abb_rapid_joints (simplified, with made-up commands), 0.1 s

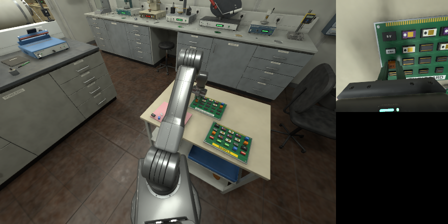R joints 23 67 54 0 58 14, 640 -323 39, 1 -1 -100, -61 -79 0, 19. Torso joints 408. Base. Camera -94 -7 737, 66 -6 -75, -9 -100 0
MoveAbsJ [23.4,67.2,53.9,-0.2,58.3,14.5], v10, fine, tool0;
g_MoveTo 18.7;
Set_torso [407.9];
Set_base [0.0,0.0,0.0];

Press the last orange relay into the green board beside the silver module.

MoveAbsJ [23.5,68.9,53.6,0.1,57.4,14.3], v100, fine, tool0;
g_MoveTo 0.0;
Set_torso [406.4];
Set_base [0.0,-0.1,0.0];
